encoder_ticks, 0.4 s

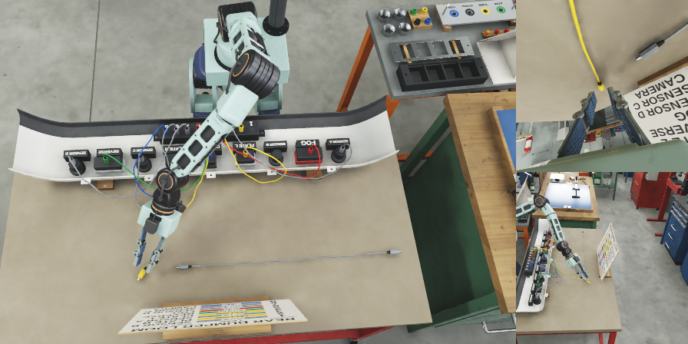R joints -8 57 -43 99 -52 -21 -96, 669 -299 39, 60 -36 -71, 52 85 0, 29. Torso joints 387. Base. Camera 1014 -66 1397, -41 7 -91, 7 100 5
1956,2695,1562,3175,1453,1814,956,29,387,0,0,2048

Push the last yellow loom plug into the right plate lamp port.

1953,2719,1556,3164,1476,1806,953,29,387,0,0,2048
